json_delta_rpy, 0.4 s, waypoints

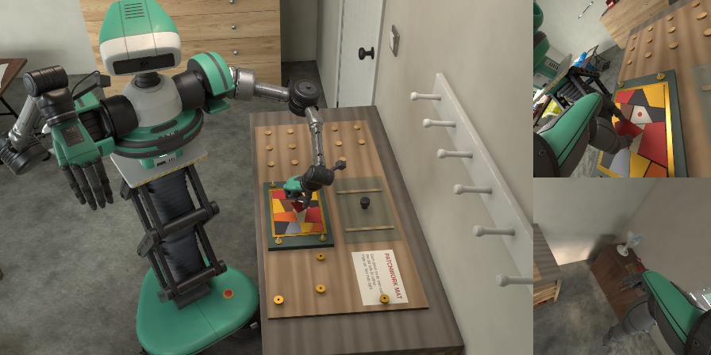R 508 -305 592, 0 0 -100, 100 0 0, 96, tips 15 -12 123, 21 106 124, 4 106 125, -13 107 122, -28 104 102. L 367 310 89, -1 0 -100, 100 7 -1, 17, tips 15 -25 125, 15 -68 126, 7 -45 62, -10 -43 56, -22 -42 51. Base. Camera 1401 -438 1319, -64 39 -66, 54 84 -4

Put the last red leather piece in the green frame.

{"right": {"position": {"x": 0.4, "y": -0.4, "z": -0.2}, "rotation": {"roll": 0.2, "pitch": -0.1, "yaw": 0.0}}, "left": {"position": {"x": -22.9, "y": 18.2, "z": -0.3}, "rotation": {"roll": 0.0, "pitch": -0.2, "yaw": -18.3}, "grip": 0.02, "thumb": {"thumb_x": 1.2, "thumb_y": -15.1, "thumb_z": -4.2}, "index": {"index_x": 1.8, "index_y": 13.6, "index_z": -3.7}, "middle": {"middle_x": 0.0, "middle_y": 0.2, "middle_z": 0.3}, "ring": {"ring_x": -0.2, "ring_y": -0.3, "ring_z": -0.2}, "little": {"little_x": 0.4, "little_y": 0.1, "little_z": 0.1}}, "base": {"forward": 0.5, "left": -0.1, "turn_left": 0.0}}
